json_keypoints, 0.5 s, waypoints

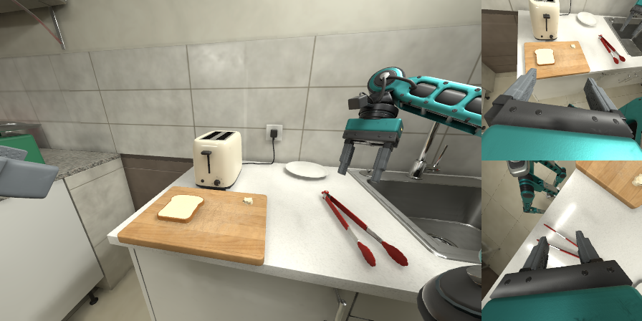R 248 -465 172, -10 42 -90, 99 7 -8, 54. L 361 51 265, 38 -74 -56, -89 -46 0, 94. Camera 118 -52 327, 78 -52 -35, -56 -83 0
{"right": {"points": [259.9, -515.3, 279.9, 210.9, -467.5, 174.7, 284.5, -462.4, 168.8]}, "left": {"points": [315.4, 139.8, 332.0, 310.8, 25.2, 265.0, 412.0, 77.8, 265.1]}}

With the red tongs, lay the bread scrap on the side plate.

{"right": {"points": [284.5, -519.1, 244.4, 232.6, -516.1, 130.1, 293.3, -473.8, 127.6]}, "left": {"points": [315.3, 139.8, 332.0, 310.7, 25.1, 265.1, 411.8, 77.6, 265.2]}}
